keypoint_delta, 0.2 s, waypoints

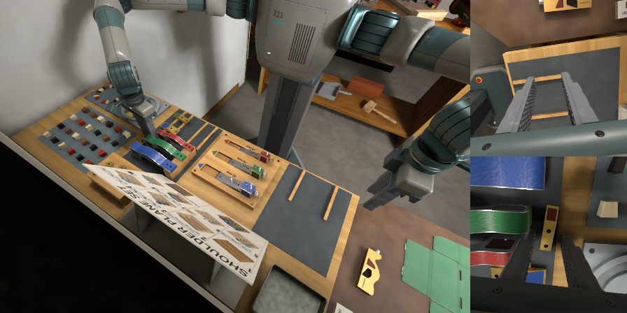R -316 636 557, 0 100 1, -80 0 59, 39. L 362 480 224, 0 100 0, -53 0 -85, 40. Base. Camera 649, 3 81 58, 100 -3 0

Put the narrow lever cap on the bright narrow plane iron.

R501500501467500521530500475 L500500500500500500500500500 B500500500
